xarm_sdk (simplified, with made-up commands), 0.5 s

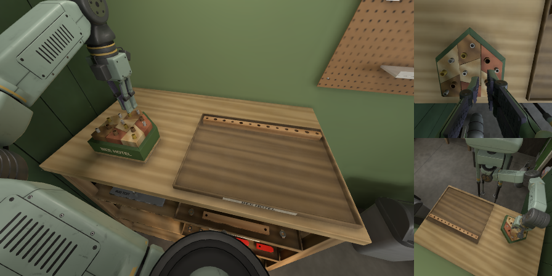R 660 273 174, 0 -2 -100, -19 -98 2, 15. Base. Head 2 45. Camera 237 3 451, 71 2 -70, 3 -100 0
arm.set_servo_cartesian([660.5, 273.0, 174.3, 178.9, 0.0, -10.7])
arm.set_gripper_position(103)
base.move(0.0, 0.0, 0.0)
head.move(1.8, 44.8)

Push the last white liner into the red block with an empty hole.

arm.set_servo_cartesian([670.4, 303.3, 193.7, 179.6, 0.3, -10.7])
arm.set_gripper_position(523)
base.move(-0.1, 0.0, 0.0)
